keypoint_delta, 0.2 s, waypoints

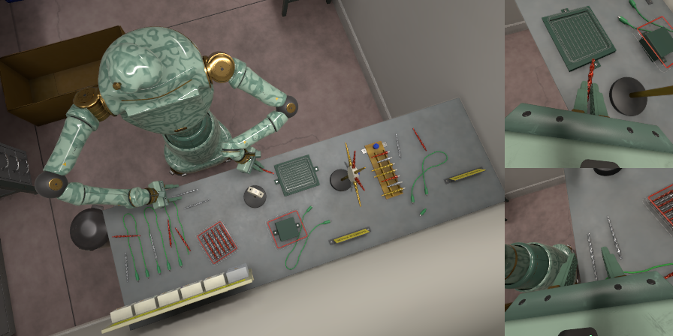R -329 1381 158, 64 75 19, 30 -1 -95, 46. L 46 1377 268, 61 76 -23, -35 -1 -94, 7. Base. Camera 1463, 1 98 19, 100 -1 0

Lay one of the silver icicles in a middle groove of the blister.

R499501501499500501500501501 L532503493515499528504499521 B500500500
